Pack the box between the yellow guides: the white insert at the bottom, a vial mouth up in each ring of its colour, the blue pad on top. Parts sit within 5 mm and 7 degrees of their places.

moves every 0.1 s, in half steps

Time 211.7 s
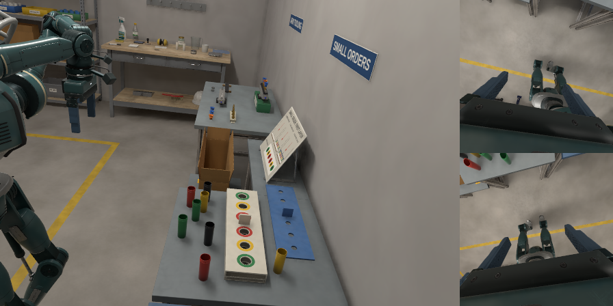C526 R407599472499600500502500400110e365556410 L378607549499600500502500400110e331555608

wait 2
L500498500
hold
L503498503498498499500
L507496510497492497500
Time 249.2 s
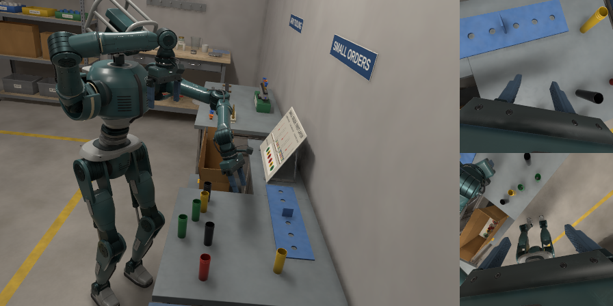C526 R452598531500600500443500418110e382556507 L530680535540589477450501414058e501618622

hold
hold
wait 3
B502498498
B505492493
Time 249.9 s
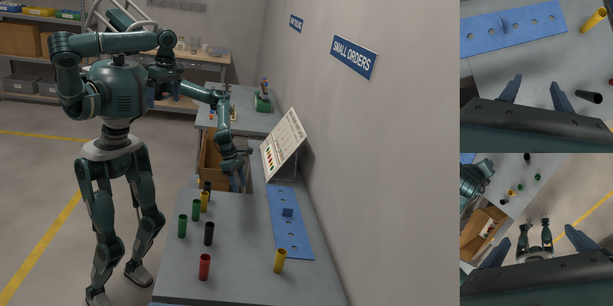C526 R452598531500600500442500418110e382556506 L530680534540589477449500414058e501618621

L500502500 B510484486
B515476480
B518471476
B519469474
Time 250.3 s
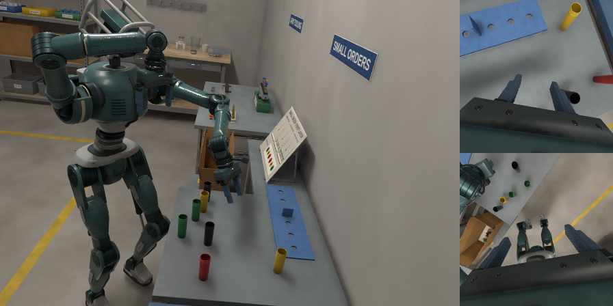C526 R446599514500600500437500422110e376556496 L524681513538589475444500417058e501618604

B519471475
B516475479
B512481484
B507489491
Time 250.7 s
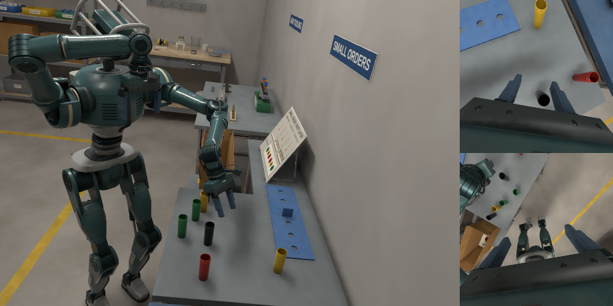C526 R440599499500600501433500426110e367556484 L517681494537589473440501420058e499618584

B504495495
B507493492
B516485483
B524476474
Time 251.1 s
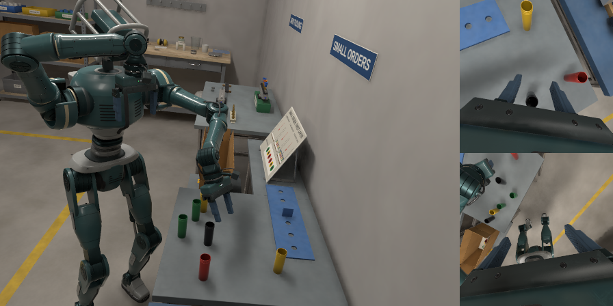C526 R436598491500600500430500428110e365556479 L514680483536589471437500423058e499618575

B529471469
B530470468
B527474472
B520481479
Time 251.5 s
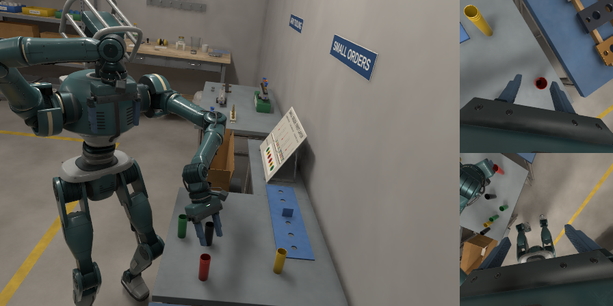C526 R428599468500600501424500435110e355556464 L504681453533589468430501429058e498618547

B511490488
hold
hold
hold
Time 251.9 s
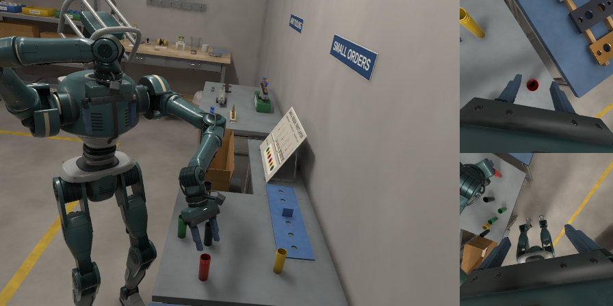C526 R427598466500600501423500436110e353556460 L503680450533589468429500430058e497618541

hold
hold
hold
hold
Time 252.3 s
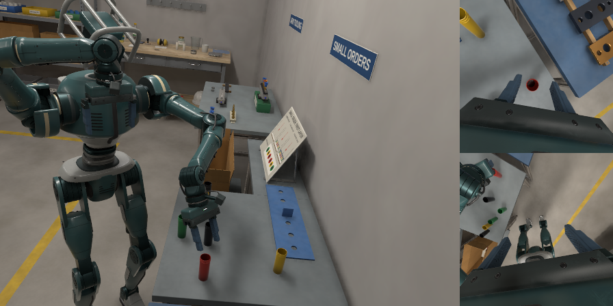C526 R427598466500600500423500436110e353556461 L503680450533589468429500430058e497618541

hold
hold
L502522501
L504544501
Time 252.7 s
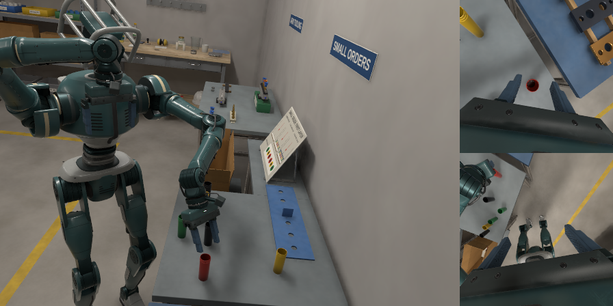C526 R427598466500600500423500436110e353556460 L503684450532589468429500430058e497619541

L504552501
L504542499
L502524501
L500508500
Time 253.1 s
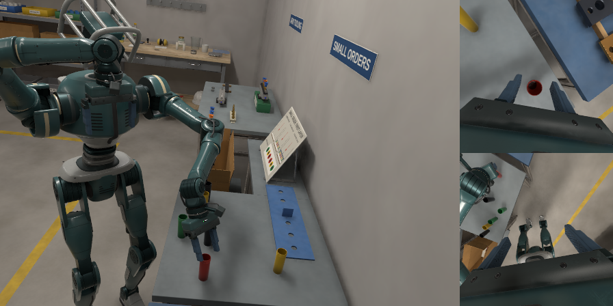C526 R427598466500600501423500436110e353556460 L504691450533589468429500430058e496623540

hold
hold
L501514498
L502532499
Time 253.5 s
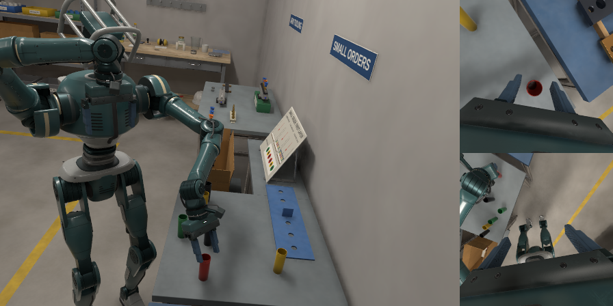C526 R427598466500600500423500436110e353556460 L504693450532589468429500430058e496624540

L504546499
L504550499500500500488
L502546501
L500532500
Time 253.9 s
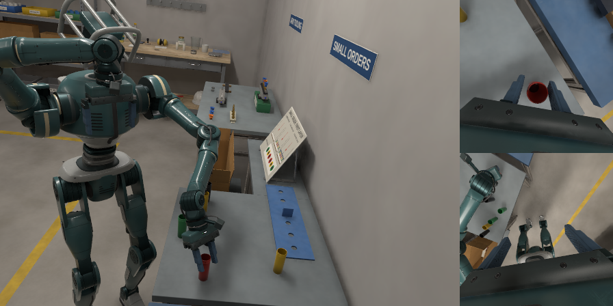C526 R427599466500600500423500436110e353556460 L505702450532589468429500430048e493629539

L498516499
hold
hold
L502500501500500500460
